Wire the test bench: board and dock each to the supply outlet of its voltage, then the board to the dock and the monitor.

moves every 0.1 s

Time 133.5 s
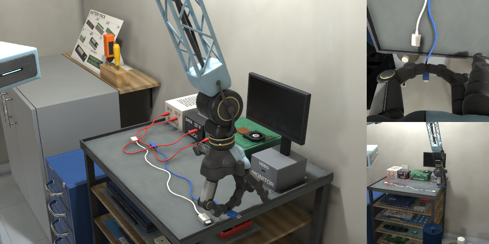C524 R526658467509599495580495560000t500485658i530612668m500504661r470604672e468486462

R528494455497474496500t500517489i500498501m500474479r500497502
R527495455497473496500t500518489i500494504m500473479r500497502
R527496457497472496500t500518488i500493504m500472477
R527496458498472496500r500498501
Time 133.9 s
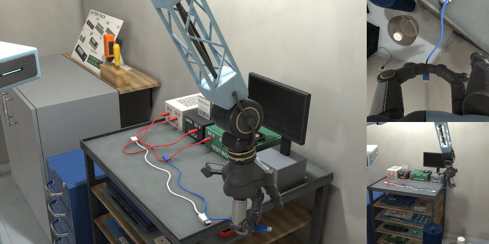C524 R538656448516599496548495587000t500485658i530607670m500504661r470601673e466490441

R528497460499472496500t500519487i500496502m500471476r500498501
R532497468499472497500i500495503r500497501
R536496477499471497500i500494503m500470475
R538496490500470498500t500520486m500469474r500498501
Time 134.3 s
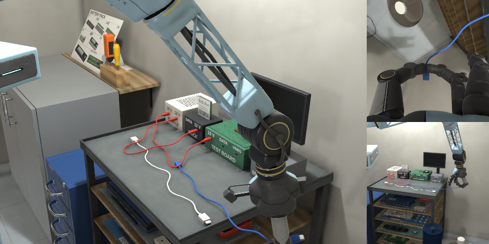C524 R554654434520598504501496600000t500485658i530600674m500504661r470598675e461502417

R538497502500469499500
R532497519500470499500i500498501r500498501
R523497536500472499500t500518488m500472477r500499500
R511497545500475500500t500516490i500501500m500475481r500501499
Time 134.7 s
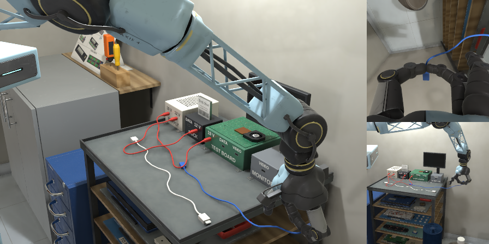C524 R566653445516598513458495591000t500485658i530597675m500504661r470596675e462518411

R500498547500480500500t500514492i500503498m500478484r500504498
R488499547500485500500t500512493i500505497m500481487r500506497
R479499546499489501500t500511493i500506496m500482487r500507497
R474499545499492501500i500506497r500506497e504486513
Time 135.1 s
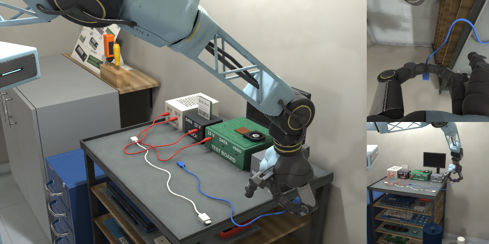C524 R560652465512598515440495580000t500485658i530603672m500504661r470604672e465517418

R473500545499492501500t500512492i500505498m500481486
R472500544499492502500
R472500545499492502500t500513492m500479485
R472500545499493502500
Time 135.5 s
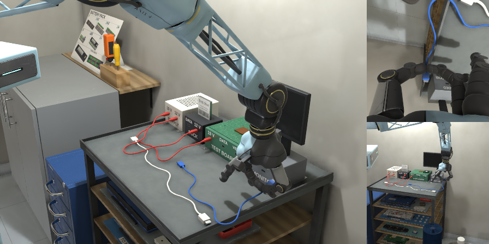C524 R548652484509599514431496572000t500485659i530607670m500504661r470606671e467510425

R472501546499494502500t500514491m500478483
R471500547500496502500
R470500549501500502500t500515491m500477483r500499501
R469500550501503502500t500515490m500476482r500498501e505487530
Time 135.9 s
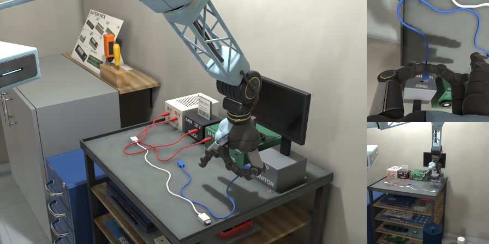C524 R535653505506599515429494570000t500485658i530607670m500504661r470606671e470504437

R468499552501505502500e505487534
R467501552501506502500t500516490i500499500m500475481r500498501
R468502552501506501500
R469507550502505502500t500517489i500498501m500474479r500498501
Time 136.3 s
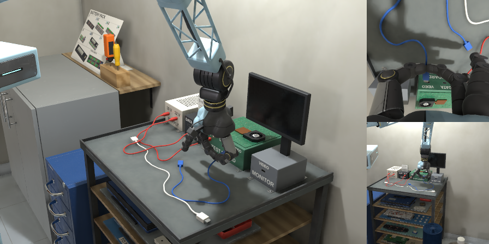C524 R522653527506599515436492576000t500485659i530606671m500504661r470603672e472497455

R471512546502505502500i500496502m500473479
R477515535501504501500
R485513525501503500500t500515490m500476481r500499501
R491508513t500513491m500479484r500501500
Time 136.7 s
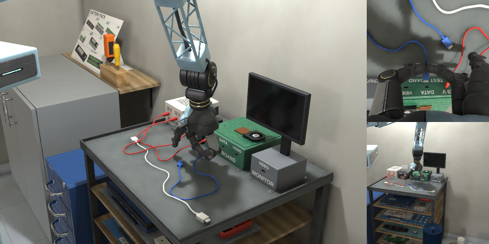C524 R513659541505598516440490580000t500486659i530602673m500504661r470602673e473497471

Rt500511493i500502499m500482487r500502499
Rt500509495i500504498m500485490r500504497
R500499500t500507496i500506496m500488492r500506496
Rt500508495i500502499m500487491r500502499
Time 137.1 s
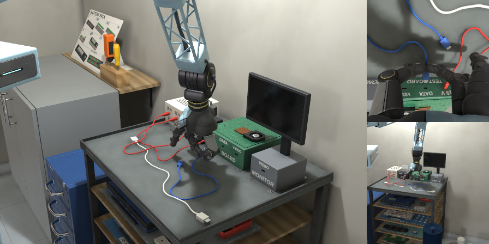C524 R512660542505598517440490579000t500485659i530606670m500504662r470607670e473497472

Ri500514490r500502499
Ri500517488
Ri500516488r500501499
Ri500510492
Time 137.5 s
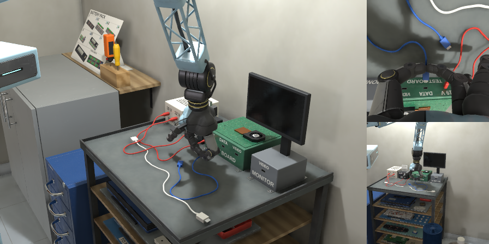C524 R512660542505598517440490579000t500485659i530622659m500504662r470607670e473498472

hold
hold
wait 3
R501500501497501501500
R502500503494501503500
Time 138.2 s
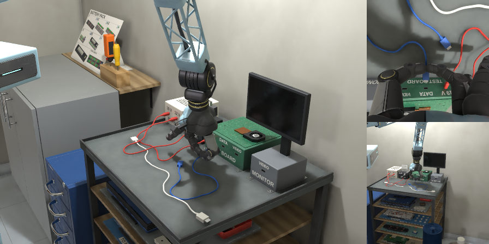C524 R513660542505599515441491580000t500485659i530626656m500504662r470608669e473498473

R505499507491501504500
R507498508489502505500
R509498510489503505500
R510500510491502504500
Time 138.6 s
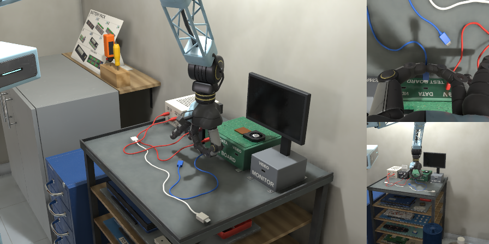C524 R515659544499600503443497582000t500485659i530626656m500504662r470608669e475502481

R509500508495501502500
R507499506
R504499502
hold
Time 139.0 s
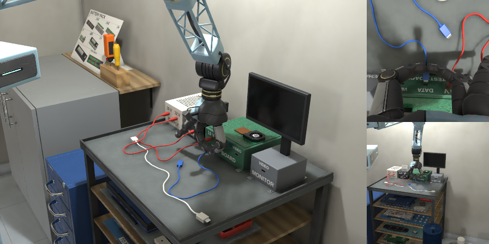C524 R518659547496600496444501583000t500485659i530626656m500504662r470608669e475505485

hold
hold
R502500501499500499500
R504500503498500498500
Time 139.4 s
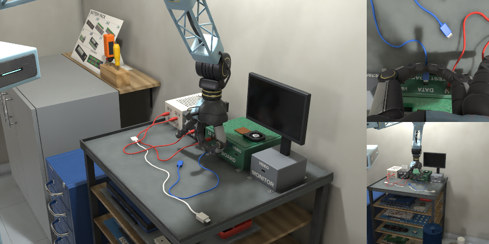C524 R519659547497600495444502583000t500485659i530626656m500504662r470608669e475505486

R504500504497500498500
R505500503
R505500503
R505499503500499500500
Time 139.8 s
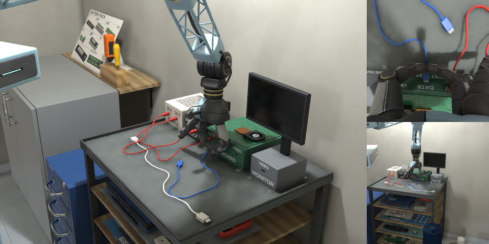C524 R521659548498600493444505583000t500485659i530626656m500504662r470608669e475506490

R505499504500497500500
R505499506500496499500
R506499507500495499500
R508498508500494500500e502508499
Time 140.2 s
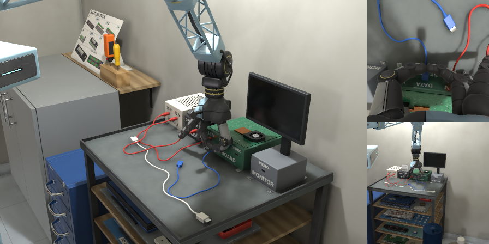C524 R522659550499600493440505580000t500485659i530626656m500504662r470608669e475507490

R508499508500496500500
R511499509
R512499510
R513500511
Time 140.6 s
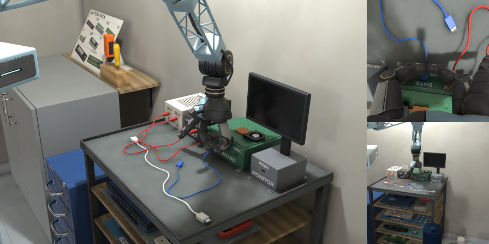C524 R522659550499600492438505578000t500485659i530626656m500505661r470608669e475509490

hold
hold
R514500511
R515500512
R516500513
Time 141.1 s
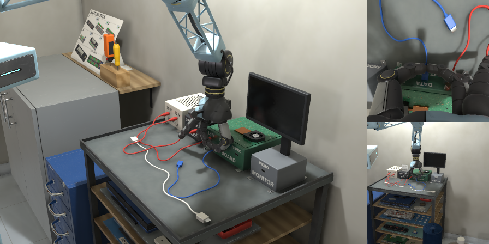C524 R523659550499600492439506579000t500485658i530626656m500505661r470608669e475509490

R516500514
hold
R517500514
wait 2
R515500512
R513500511
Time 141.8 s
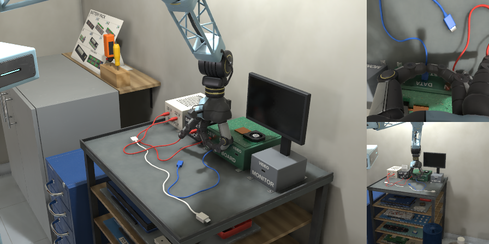C524 R522659550499600492439506579000t500485658i530626656m500505661r470608669e475508490

R510500509
R507500507501497500500
R505500505
R502500503
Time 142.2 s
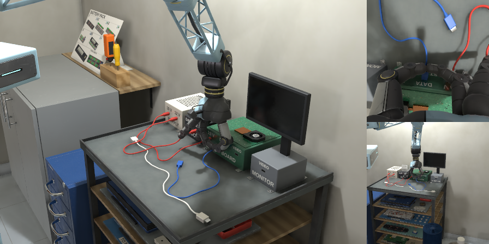C524 R522659550500600493438505578000t500485659i530626656m500505661r470608669e475507490

R500500502501498502500
R498499500503498503500
R499499499506499504500
R499499498507499505500
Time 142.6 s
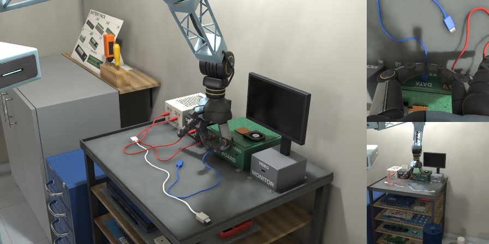C524 R522659550496600497437500578000t500485659i530626656m500504661r470608669e476508485

hold
R499500499
hold
hold
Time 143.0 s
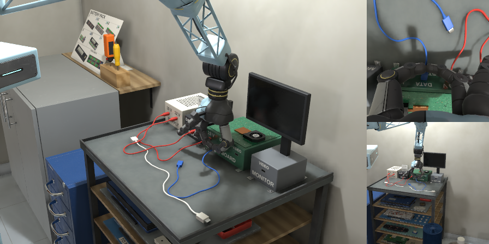C524 R522659550494600501437495577000t500485659i530626656m500504661r470608669e477510481

Rt500505499i500499501m500505499r500514490
R499500500t500501499m500510498
Rt500497499m500514498r500512491
R499499500501500500500t500492500m500513500r500507494
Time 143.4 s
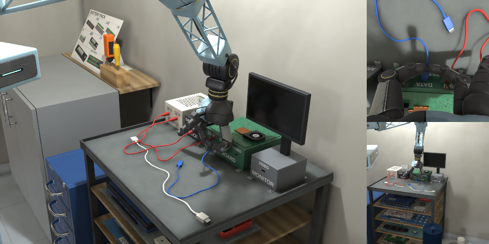C524 R522659550493600501437495577004t500485658i530625657m500512659r470621660e477510481

Rt500491500m500507501r500504497
Rt500493500
Rt500498499
R498498499t500501500
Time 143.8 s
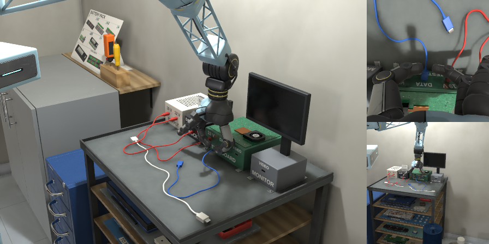C524 R522659550493600502437494577018t500478658i530625657m500519660r470625657e477510480

R496494498
R492488495500498499500
R487483493501495498500
R479483489503488497500
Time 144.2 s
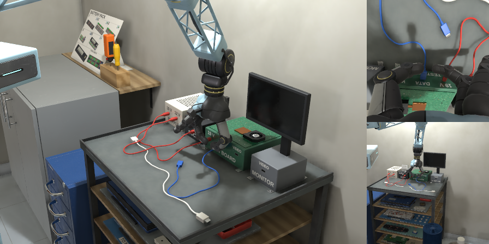C524 R519655548494600502435495576017t500479658i530625657m500519660r470625657e475504478

R473486486506482495500
R468493483508476493500
R466498483510472493500
R467503484511472495500
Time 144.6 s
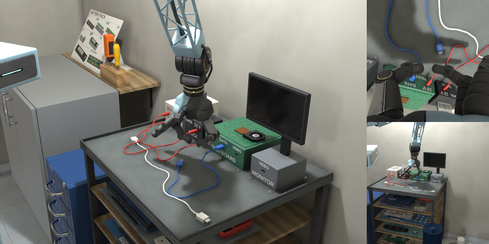C524 R506651542502599513412496548017t500479658i530625657m500519660r470625657e471493467

R470506485510475496500e498505458
R478507489508482497500e499508466
R486505494505489499500
R493503497502495500500
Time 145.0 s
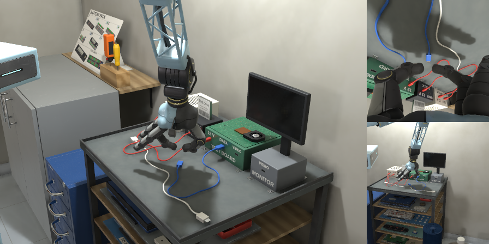C524 R496653537502597525402496520017t500479658i530625657m500519660r470625657e470494454

hold
hold
hold
hold
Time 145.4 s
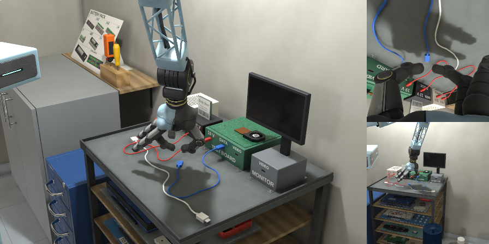C524 R495653537501597526402496519017t500479658i530625657m500519660r470625657e470495453

hold
R501501499
hold
hold
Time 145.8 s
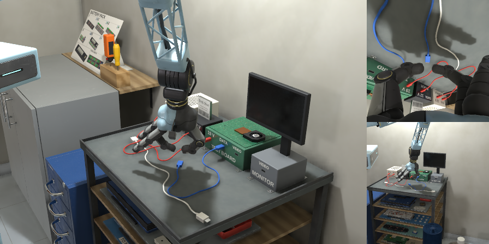C524 R495653537501597525402496519017t500479658i530625657m500519660r470625657e470495452

hold
R500506502496499501500
R500515503492499502500
R500526505487499503500
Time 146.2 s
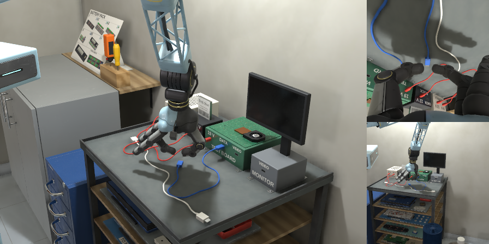C524 R495656537499598520402496519017t500479658i530625657m500519660r470625657e472497457

R500532505483499503500
R499528505486499502500
R499521503492499501500
R500512500
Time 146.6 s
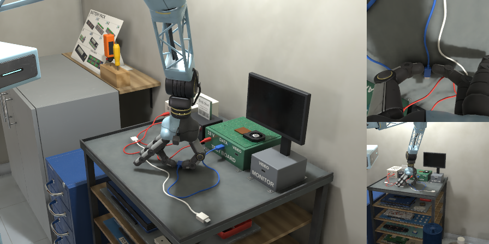C524 R495669538495600502402495518017t500479658i530625657m500519660r470625657e476506472

R500507500499500500500
R500503500
Rt500499501
Rm500499500
Rt500498502
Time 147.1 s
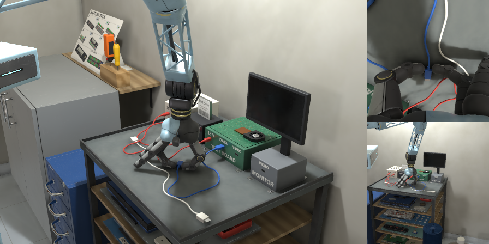C524 R495670538496600501402496518016t500480657i530625657m500519660r470625657e476507474

Rt500499501m500498500
R499502499t500503501m500495500
R499502498
Rt500503501m500495500
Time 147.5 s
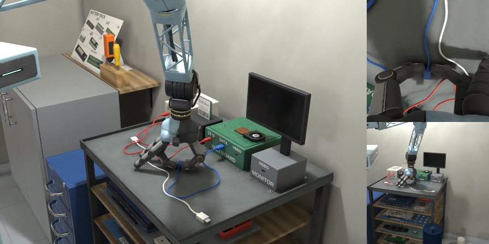C524 R495670538496600501402496518009t500482657i530625657m500515660r470625657e476506474

Rt500503501m500495500
Rt500503501m500495500
Rt500498501m500495500
Rm500495500
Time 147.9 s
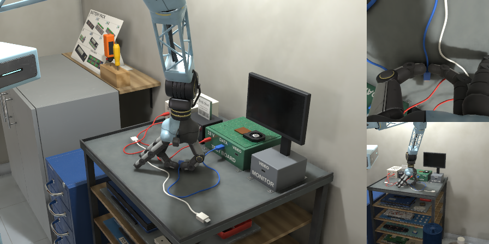C524 R495670538496600501402496518003t500484657i530625657m500510660r470625657e476506474

Rm500495500
R499502499m500495500
Rm500496500
R500500499t500503500i500498501m500496498r500499501
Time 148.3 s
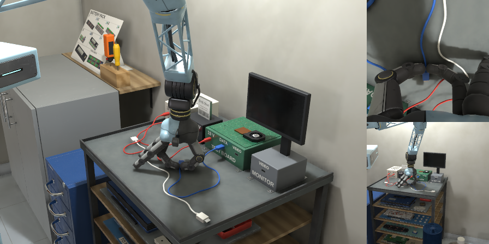C524 R495670538496600501402496518000t500482657i530625657m500506660r470625657e476506474

R500497499i500497502r500498502
R500490500t500504500i500497502m500496498r500497503
R499481503500502500500i500496504
R497473512501506500500t500504499i500496504m500495498r500497503
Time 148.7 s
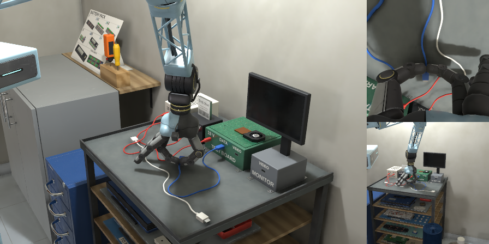C524 R495664539496600501402496520000t500484657i530621660m500505660r470622660e475503473

R494469523503511500500i500493506m500494497r500496503
R492471536504517501500t500505498i500497502m500493496r500496503
R489477547505522501500i500498501m500492496r500498502e494485523
R486488554505526500500t500506497i500498501m500491495e494490535
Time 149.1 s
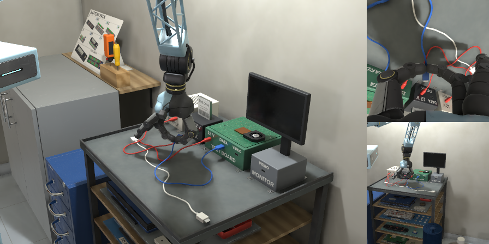C524 R492654553496600507409493542000t500485658i530616664m500505660r470615666e472494479

R486498556505527499500i500496503e492492548
R487507553506525499500t500507497m500490494e490496555
R488513548505522499500t500508496m500489493
R491514535504517499500m500488493
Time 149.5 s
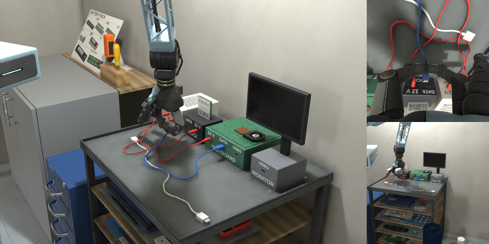C524 R486656576502599515431490572000t500485658i530612667m500505660r470617664e468493502

R494512523503512499500t500508496m500487492
R497506511502506499500t500509495i500499500m500486491
R499502504m500485491
Rt500510494i500499501m500485490r500499500
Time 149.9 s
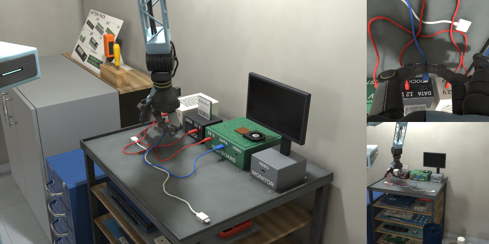C524 R485659583504598517440489579000t500485658i530611667m500505661r470617664e465493511

Ri500497502m500484489r500498502
Rt500511494i500504497m500483489r500505495
Ri500516487r500510491
Ri500516488
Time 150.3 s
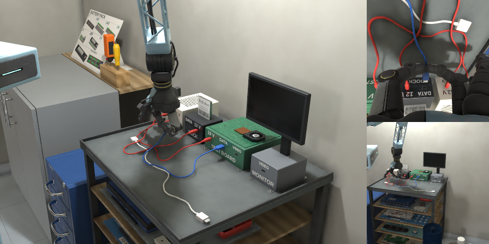C524 R485659583505598517440489579000t500485658i530615664m500505661r470620661e465493512

Ri500511491
hold
hold
hold
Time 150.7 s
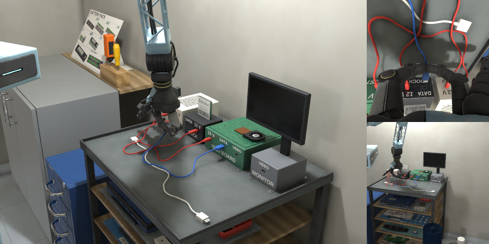C524 R485659583505598517439489579000t500486658i530626655m500505661r470625656e465493511

hold
hold
hold
R501500501498501501500
R503500502496502503500
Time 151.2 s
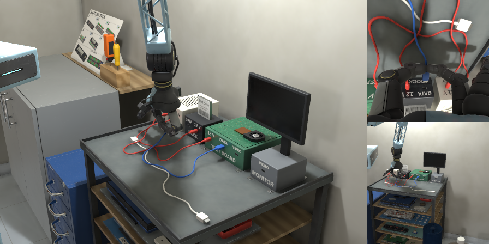C524 R485659583504599516440490579000t500486658i530626655m500505661r470626656e465494511

R506500505494502506500
R508500507492502508500
R510499508492502508500
R511499509494502506500
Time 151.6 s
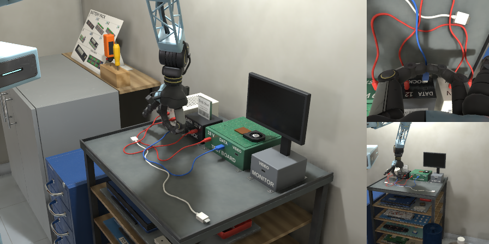C524 R489659586493600504444493582000t500486658i530626655m500505661r470626656e470503508

R510499507
R507500505
R503499503500500500500
hold
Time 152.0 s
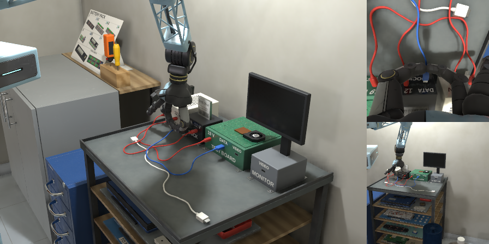C524 R491659588491600503445493583000t500486658i530626655m500505661r470626656e471507509

R500500500
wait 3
R502500500501500501500
R504500501502499501500
R505500502503498501500
